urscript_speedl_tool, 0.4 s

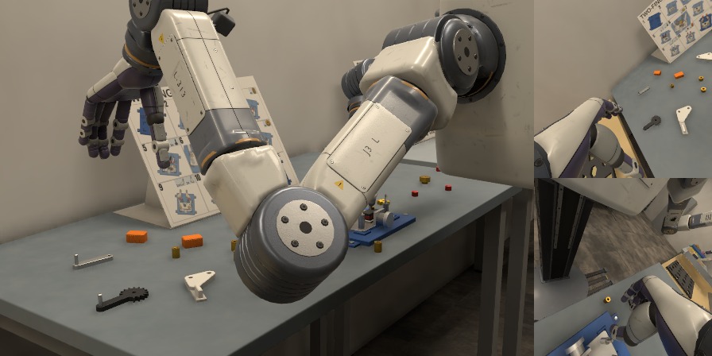R 186 338 1243, 0 100 1, -13 1 -99, 29, tips 16 17 124, 15 77 125, 6 44 74, -10 40 66, -21 39 60. L -178 188 917, 0 100 0, 72 0 -70, 96, tips 15 12 123, 21 -106 124, 4 -106 125, -13 -107 122, -28 -104 102. Base. Camera 1233, 0 24 97, 100 2 0

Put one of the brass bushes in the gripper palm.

speedl(in_tool([-0.004, 0.089, 0.061, 0.00, 0.00, -0.45]), a=5) # right
rq_move(180) # right
set_thumb([0.000, 0.000, 0.000]) # right
set_index([0.000, 0.000, 0.000]) # right
set_middle([0.000, 0.000, 0.000]) # right
set_ring([0.000, 0.000, 0.000]) # right
set_little([0.000, 0.000, 0.000]) # right
speedl(in_tool([0.000, 0.000, 0.000, 0.00, 0.00, 0.00]), a=5) # left
rq_move(0) # left
set_thumb([0.000, 0.000, 0.000]) # left
set_index([0.000, 0.000, 0.000]) # left
set_middle([0.000, 0.000, 0.000]) # left
set_ring([0.000, 0.000, 0.000]) # left
set_little([0.000, 0.000, 0.000]) # left
set_base([0.000, 0.000, 0.000])
